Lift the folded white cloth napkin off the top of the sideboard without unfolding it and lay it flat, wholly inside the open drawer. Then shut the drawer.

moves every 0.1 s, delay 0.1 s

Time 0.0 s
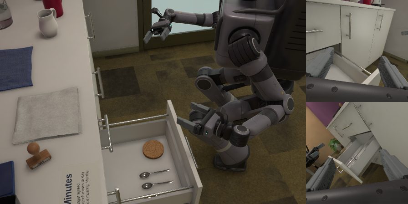C547 R503719562460508409419544539094e596726622 L532712437419507558558511581094e629720453

hold
L493499504497500499500
L483497510493501497500
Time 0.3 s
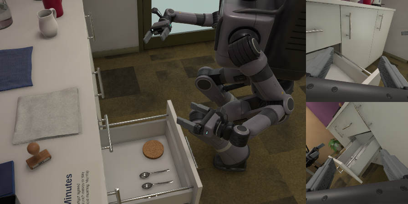C547 R503719562460508409419544539094e596726622 L531712437419508557558512581094e629720453

L472495516488501496500
L463494520485501495500
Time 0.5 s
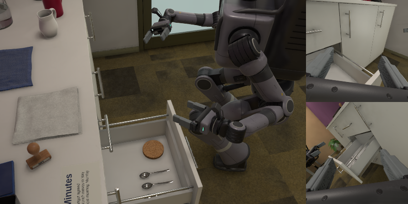C547 R503719562460508409419544539094e596726622 L524711442420518557560518578094e627720448

L459493523482501494500
L458493524482502493500e466501452
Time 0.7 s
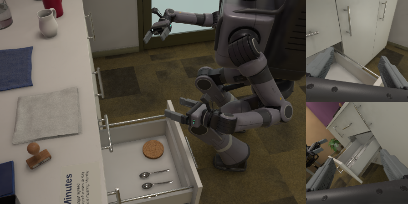C547 R503719562460508409419544539094e596726622 L515710446422529555562525574094e623720440

L458493523482502493500e455500449
L458493522482502493492
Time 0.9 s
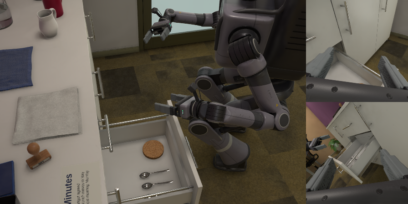C547 R503719562460508409419544539094e596726622 L508709450424538553564529571094e614721430

L460492521482502494500
L461491518482502494500
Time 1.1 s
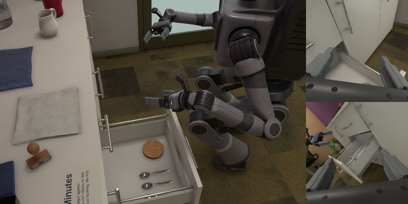C547 R503719562460508409419544539094e596726622 L500708455427548549567535565094e600719419

L463490514481503495500
L465488510481505495500
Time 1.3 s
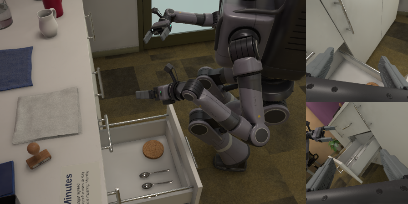C547 R503719562460508409419544539094e596726622 L490705458431559542571543557094e585713410

L469487505482506495500
L471486502482506495500
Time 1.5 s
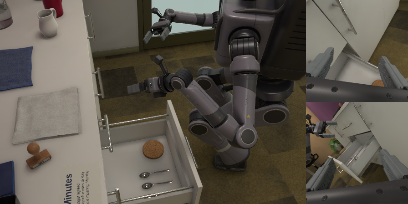C547 R503719562460508409419544539094e596726622 L483702459435566537575547547086e572704404

L475485498483506496500e457443479
L479485495484507497500
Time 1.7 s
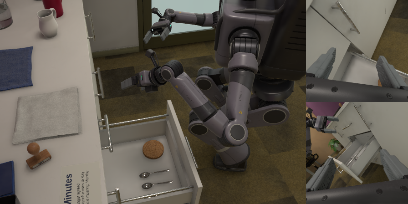C547 R503719562460508409419544539094e596726622 L479700459438571533577549540086e563693399

L481484492485507498500e472461495
L482482490484508498500e471481505
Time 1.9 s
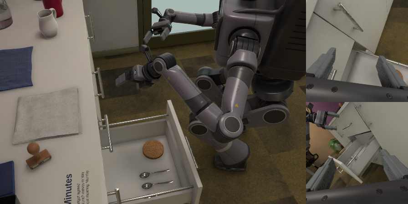C547 R503719562460508409419544539094e596726622 L475696458440575528580552530086e557684398

L483481488484509498500
L485479487484510498500
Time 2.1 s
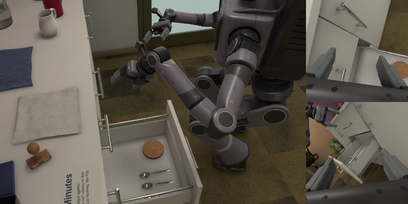C547 R503719562460508409419544539094e596726622 L472693456444579523583553519086e550682400

L486478485484511498500
L486478484484511499500
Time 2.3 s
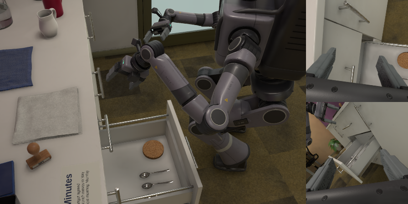C547 R503719562460508409419544539094e596726622 L468687452447583517585553502086e545681403

L486479484484511499500
L485480483485512499500
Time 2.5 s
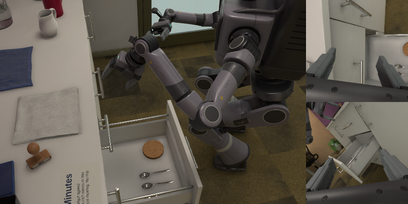C547 R503719562460508409419544539094e596726622 L466684450449585513585553492086e540679405

L484481483485512499500
L483483482485512500500
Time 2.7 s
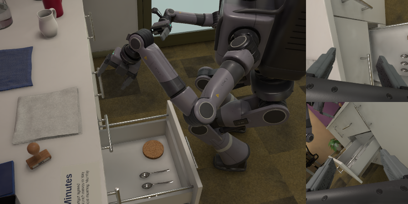C547 R503719562460508409419544539094e596726622 L462679445451587508583550476086e536677408

L482484483485512500500
L481485482485513500500
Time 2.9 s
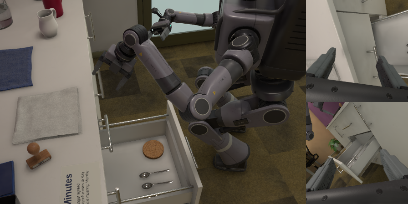C547 R503719562460508409419544539094e596726622 L458676442452587503581546463086e533674410

L480485483485513500500
L479487483485513501500
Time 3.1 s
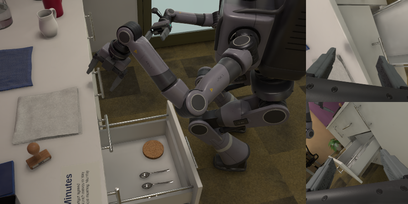C547 R503719562460508409419544539094e596726622 L455673439452588500578543454086e530672412

L479488483486513501500
L478490482486514501500
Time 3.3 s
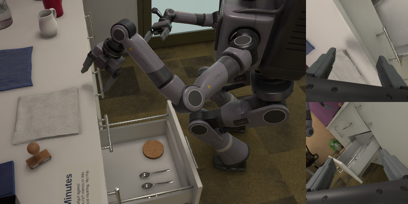C547 R503719562460508409419544539094e596726622 L451671436451587496572538442086e528669414

L477491483486515502500
L476492483486515502500
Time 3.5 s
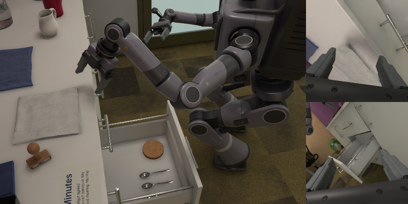C547 R503719562460508409419544539094e596726622 L446669432450586493565533431086e526667416

L475493483487515502500
L475494483487514501500
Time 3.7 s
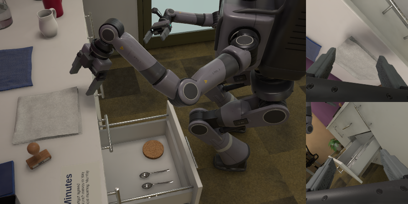C547 R503719562460508409419544539094e596726622 L439667428447585491554525420086e524665418

L475494484487515501500
L475493484487515502500
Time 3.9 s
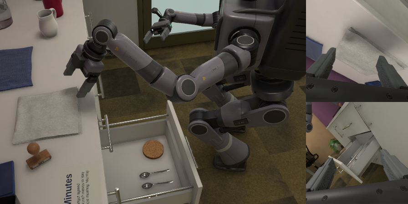C547 R503719562460508409419544539094e596726622 L435667425446584490548520414086e523662420

L475494483487515502500
L474495483487515502500
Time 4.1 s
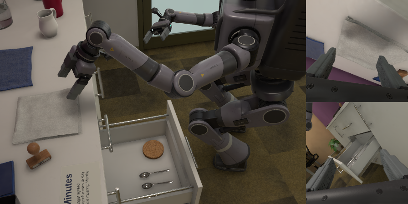C547 R503719562460508409419544539094e596726622 L429665421443582488535511407086e521660422

L473497484488514502500
L473504486491510501500
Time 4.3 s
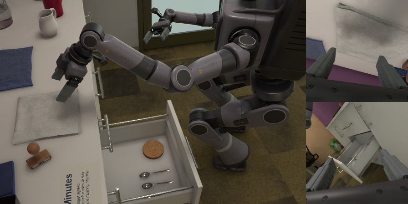C547 R503719562460508409419544539094e596726622 L423665418441580488525504403086e519657426

L474511489494507501500
L479513493
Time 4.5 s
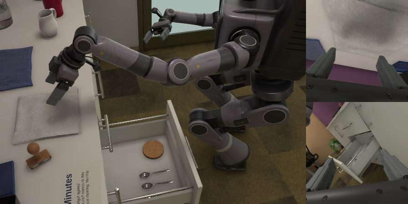C547 R503719562460508409419544539094e596726622 L418668416440579488521501402086e517654431

L486511496
L493506499
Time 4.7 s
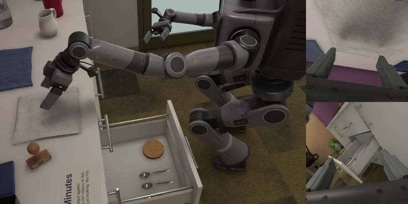C547 R503719562460508409419544539094e596726622 L415670415440579488521501402086e515651434

hold
L500501500499500500500
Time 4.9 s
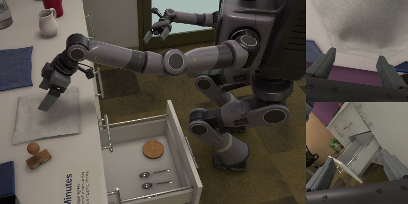C547 R503719562460508409419544539094e596726622 L415670415440579488521501402086e515651435

hold
hold
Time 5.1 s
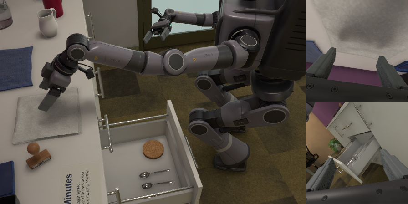C547 R503719562460508409419544539094e596726622 L415670415440579487521500402086e515652435

L500502500
L499509500501500499500
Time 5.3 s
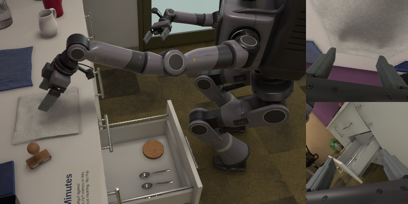C547 R503719562460508409419544539094e596726622 L415670415440579487521500402086e515652435

L499516499
L498519500501499498500
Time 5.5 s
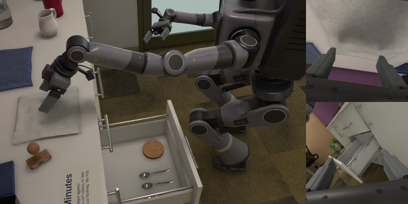C547 R503719562460508409419544539094e596726622 L415675415441580488521500402086e515653435

L498519499
L499515501500500499500
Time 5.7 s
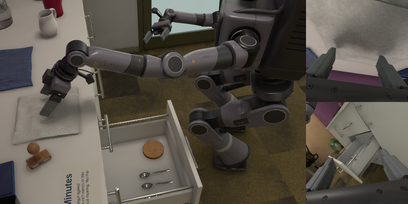C547 R503719562460508409419544539094e596726622 L415678415442581487522500402086e514654435

L500513499500500499500
L500508500
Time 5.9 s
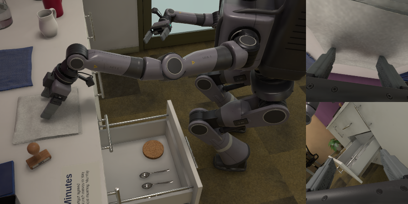C547 R503719562460508409419544539094e596726622 L415680415442581488522500402086e514656435

L500507500
hold
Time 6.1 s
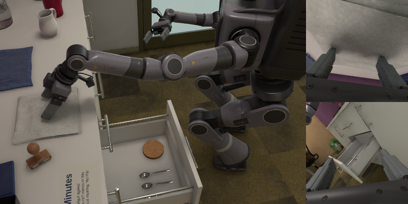C547 R503718562460508409419544539094e596726622 L415680415442580488522501402086e514656434

hold
L500506499
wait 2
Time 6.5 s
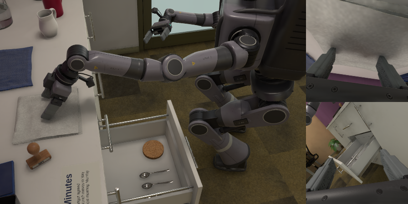C547 R503719562460508409419544539094e596726622 L415680415442580488522501402086e515656434

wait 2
L499506501500500499490
L499506503500500499490
L498506505500500499490
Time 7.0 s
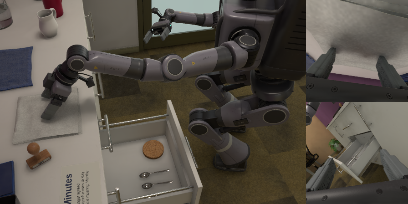C547 R504719562460508409419544539094e596726622 L414680415442580488522501402086e514656435

L499506505
L499506505
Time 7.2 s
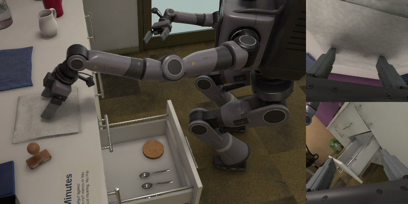C547 R503719562460508409419544539094e596726622 L414680416442580488522501402085e514657435

L499506504500500499490
L499506504500500499490
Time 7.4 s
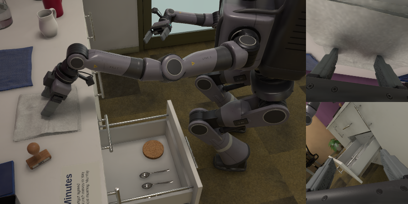C547 R503719562460508409419544539094e596726622 L414680418442580488522501402066e514657435

L499506504500500498490
L499506505500500498490
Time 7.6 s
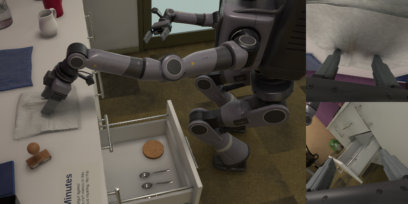C547 R503719562460508409419544539094e596726622 L414680418441580488522501402066e514657435

L498506506500500499490
L499506505
